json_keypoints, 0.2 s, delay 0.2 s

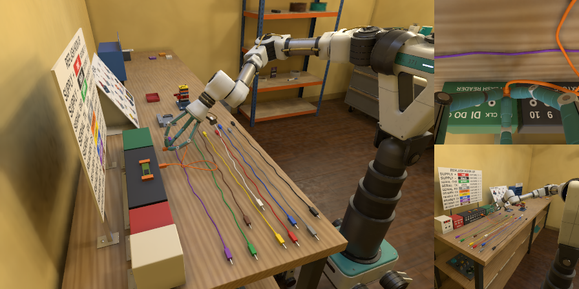R 732 -323 58, 70 1 -72, 35 87 35, 5, tips 0 -11 199, 10 6 199, -3 1 197. Base. Camera 836 505 567, -28 -80 -53, -94 33 0
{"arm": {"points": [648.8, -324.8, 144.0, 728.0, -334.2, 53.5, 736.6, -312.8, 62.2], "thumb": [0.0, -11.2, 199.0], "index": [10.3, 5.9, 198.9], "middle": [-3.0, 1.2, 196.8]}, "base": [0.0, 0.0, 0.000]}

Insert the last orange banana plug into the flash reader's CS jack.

{"arm": {"points": [654.0, -324.0, 138.9, 734.3, -330.9, 49.5, 741.2, -313.6, 56.6], "thumb": [0.0, -3.1, 196.6], "index": [-0.7, -0.2, 194.9], "middle": [2.0, -0.7, 194.8]}, "base": [0.1, 0.0, 0.000]}
